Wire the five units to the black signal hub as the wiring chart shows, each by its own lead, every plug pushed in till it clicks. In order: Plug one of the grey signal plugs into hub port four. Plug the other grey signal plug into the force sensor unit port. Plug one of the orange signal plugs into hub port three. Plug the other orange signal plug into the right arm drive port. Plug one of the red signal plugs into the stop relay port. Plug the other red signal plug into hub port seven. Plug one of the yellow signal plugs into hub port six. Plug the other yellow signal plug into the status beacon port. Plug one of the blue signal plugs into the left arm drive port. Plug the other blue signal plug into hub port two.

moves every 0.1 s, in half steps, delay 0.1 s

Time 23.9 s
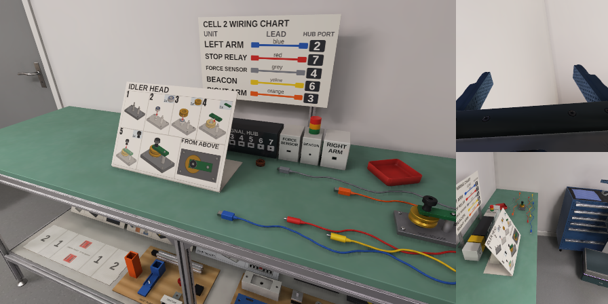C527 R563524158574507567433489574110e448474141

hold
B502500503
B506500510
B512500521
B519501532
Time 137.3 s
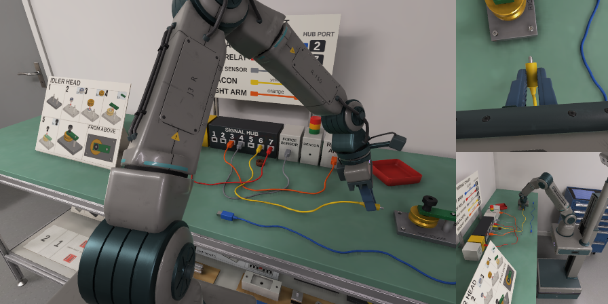C527 R584603378538591484461500408013e494495370

R471496579500460500500
R467498586500458500500
R468500588500458500500
R470500581500460500500
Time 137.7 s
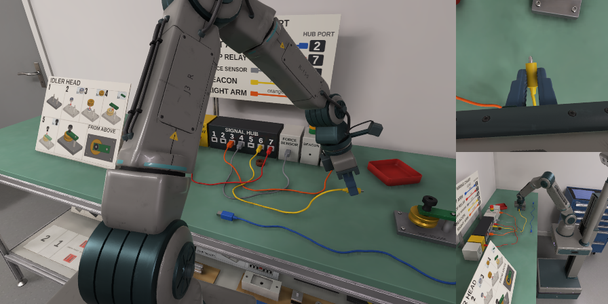C527 R578602394541591495489500401013e491493368

R473500572500460500500
R479498557502460499500
R487500544502460499500
R491500537500460500500
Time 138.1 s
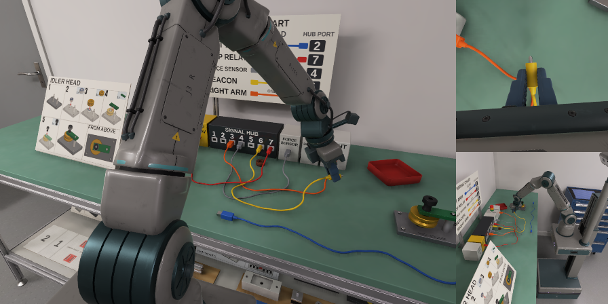C527 R573602409541591507518500402013e491493367

R492500534500458500500
R491500530500458500500
R490500528500460500500
R491500530500460500500
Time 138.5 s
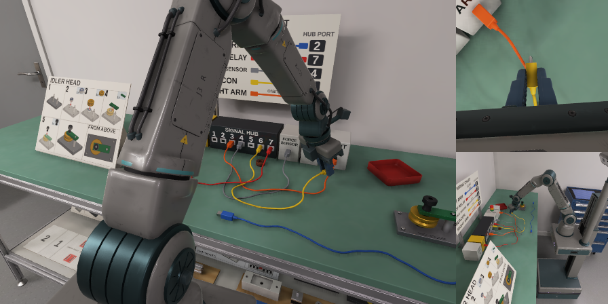C527 R571603416537591519546500411013e497491362

R490500533500460500500
R490500535500460500500
R488498540500460500500
R484496549501460502500
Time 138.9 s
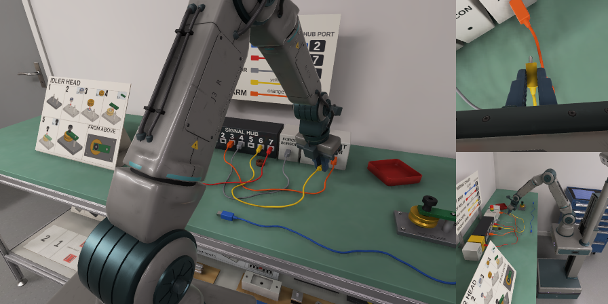C527 R569602423530591529569499428013e505491358

R484496556501460502500
R484502556500462500500
R485508551500468500500
R489518537500476500500
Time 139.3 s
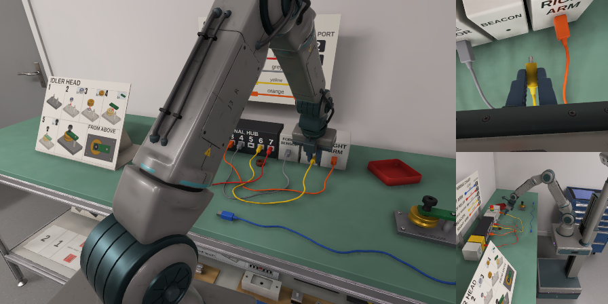C527 R566602433521591536587500450013e513494356

R495524525500486500500
R500524513500494500500
R500518506
R498512501
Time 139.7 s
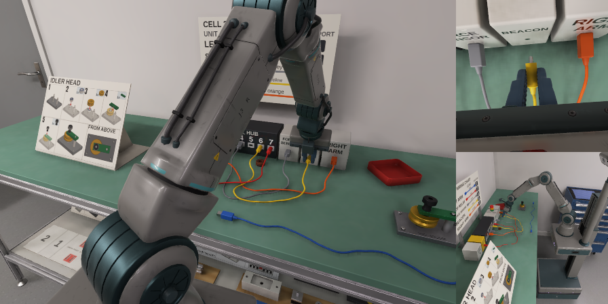C527 R565606439516591538592500461013e517498359

hold
hold
hold
R501498502
R502498506
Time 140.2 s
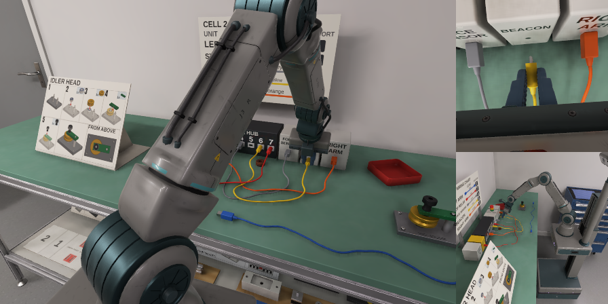C527 R564608439516591538592500461013e518499359

R503500510500498500500
R506500511
R506500511
R503498510
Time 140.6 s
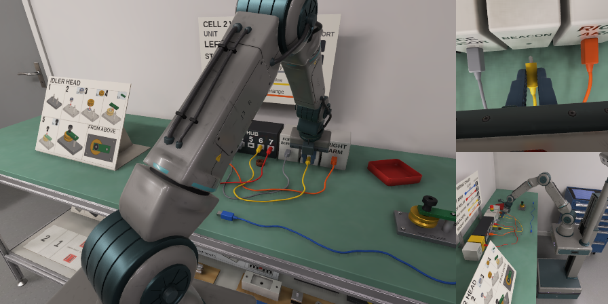C527 R565607441516591538592500462013e518500360

R503500510502500499500
R505498509
R506498511
R504498511
